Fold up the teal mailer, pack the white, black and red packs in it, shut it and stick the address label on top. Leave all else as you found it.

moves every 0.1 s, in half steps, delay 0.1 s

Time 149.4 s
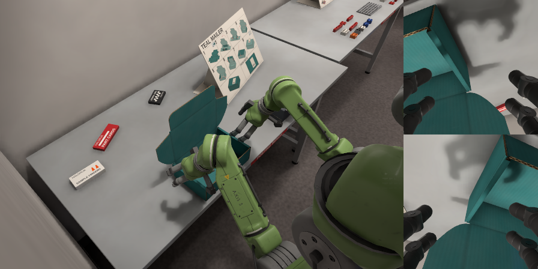C547 R534690436469593522480516403086t518449647i518551647m482551647r482449647e604668377 L484689380476594526406484469086t519550647i518449647m482448647r482551647e538670310

R543486506485440434500 L498486458437560477500
R530488505490456451500 L499490468454544483500
R516494501496480476500 L499494483478520493500
Re497480501 Le497492505
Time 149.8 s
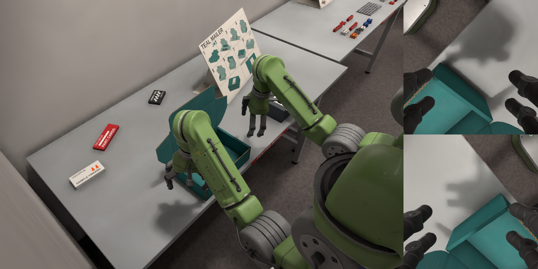C547 R541688437496599509514510402086t518449647i518551647m482551647r482449647e596657384 L484688373491600500400491503086t519550647i518449647m482448647r482551647e532657317

hold
L503498499500500500500
hold
R499498502 L498500499t500503500i500498500m500498500r500503500
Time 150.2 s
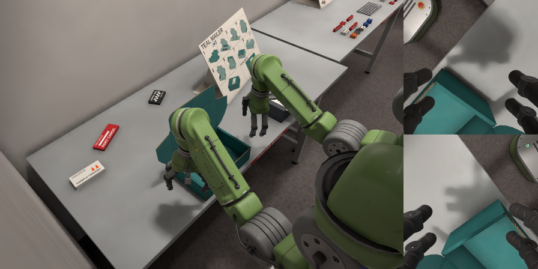C547 R542688437497600509515510402086t518449647i518551647m482551647r482449647e596656384 L484688373491600500400491503086t519550647i518449647m482448647r482551647e532657317

R500468512508500510500 L478506472501478498500
R500424526518500523500 L446516435503446499500
R502394530525498532500 L424520429503424499500
R508386529526498533500 L418518450504416500500
